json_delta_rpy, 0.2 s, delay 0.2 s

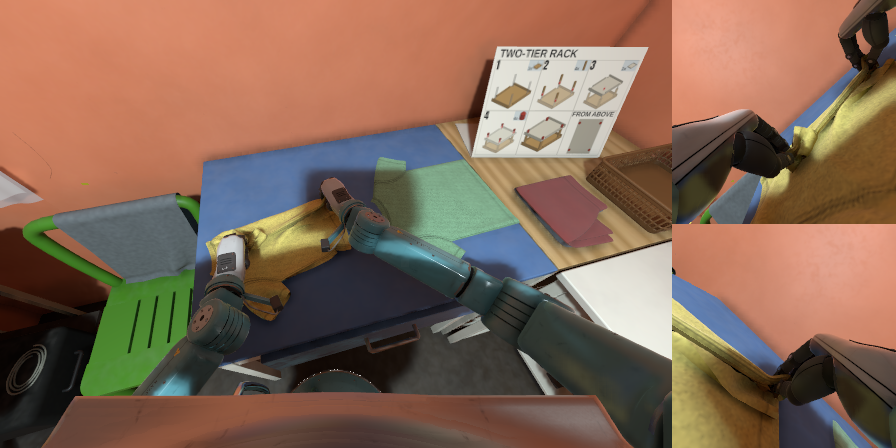R 594 26 808, 52 22 -83, 76 33 56, 0, tips 14 44 122, 22 53 125, 3 53 125. L 434 218 807, 54 14 -83, -80 -21 -56, 0, tips 17 -49 121, 19 -61 126, 4 -52 124. Base. Head 0 55. Camera 154 0 1315, 57 0 -82, 0 -100 0

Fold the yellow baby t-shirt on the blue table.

{"right": {"position": {"x": -8.3, "y": -3.5, "z": 1.2}, "rotation": {"roll": -2.0, "pitch": 4.9, "yaw": -0.1}, "grip": 0.22, "thumb": {"thumb_x": 0.0, "thumb_y": -5.7, "thumb_z": 0.8}, "index": {"index_x": -0.3, "index_y": 3.5, "index_z": 0.4}, "middle": {"middle_x": 0.0, "middle_y": 2.6, "middle_z": -0.1}}, "left": {"position": {"x": -10.8, "y": -4.2, "z": 0.6}, "rotation": {"roll": -1.2, "pitch": 5.1, "yaw": -0.1}, "grip": 0.22, "thumb": {"thumb_x": -0.7, "thumb_y": 6.3, "thumb_z": 1.1}, "index": {"index_x": 0.3, "index_y": -1.9, "index_z": 0.5}, "middle": {"middle_x": -0.1, "middle_y": -3.4, "middle_z": 0.3}}}
